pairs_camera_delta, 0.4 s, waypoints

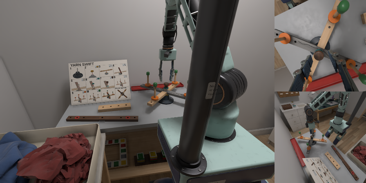R 190 -91 888, 3 90 44, -100 3 1, 52. Base. Camera 487, -3 -90 -44

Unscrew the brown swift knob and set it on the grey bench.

position x=+9 y=+30 z=+23 rotation rx=+0.1 ry=+0.5 rz=-0.1 | base forward=+0 left=+0 turn_left=+0.0
